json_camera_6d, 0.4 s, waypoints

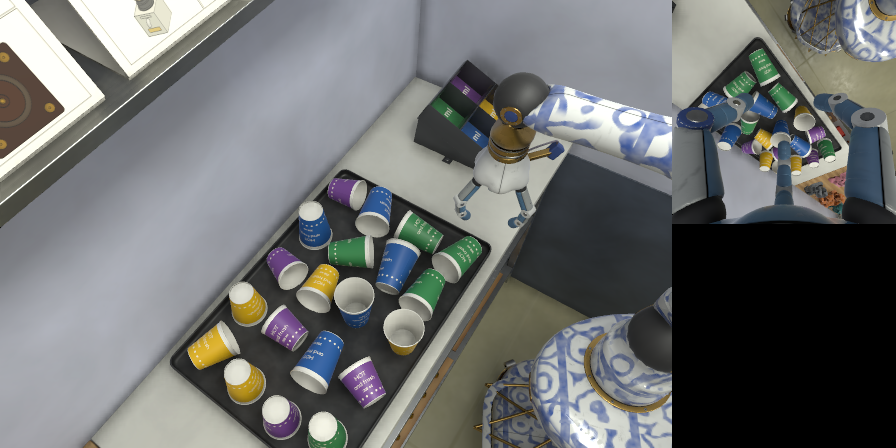R 273 -31 940, 8 55 83, -25 82 -52, 76, tips 0 -47 147, 40 23 146, -40 23 146. Base. Camera 1111, -7 -56 -83
{"arm": {"position": [0.273, -0.031, 0.940], "rotation": [0.966, 0.165, -0.198, -0.247, 0.818, -0.520], "gripper": 0.076, "thumb": [0.000, -0.047, 0.147], "index": [0.040, 0.023, 0.146], "middle": [-0.040, 0.023, 0.146]}, "base": [0.000, 0.000, 0.000]}

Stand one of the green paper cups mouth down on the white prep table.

{"arm": {"position": [0.269, -0.031, 0.955], "rotation": [0.769, 0.500, -0.398, -0.632, 0.686, -0.359], "gripper": 0.076, "thumb": [0.000, -0.046, 0.147], "index": [0.040, 0.023, 0.146], "middle": [-0.040, 0.023, 0.146]}, "base": [0.000, 0.000, 0.000]}
